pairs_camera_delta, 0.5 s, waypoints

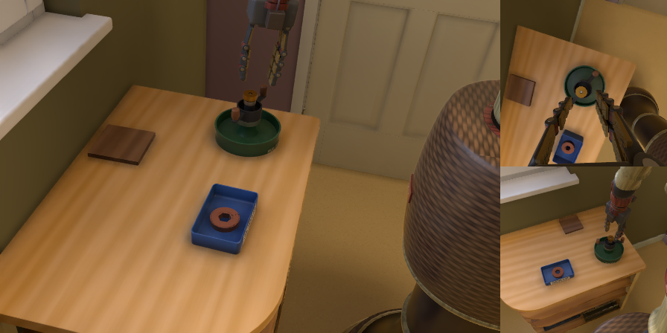R 18 -205 1176, -17 73 66, 97 3 22, 51. Base. Camera 1479, 7 -78 -63

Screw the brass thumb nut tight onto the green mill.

position x=+26 y=-19 z=-35 rotation rx=+4.0 ry=+1.0 rz=+15.4 grip=+39 | base forward=+0 left=+0 turn_left=+0.0
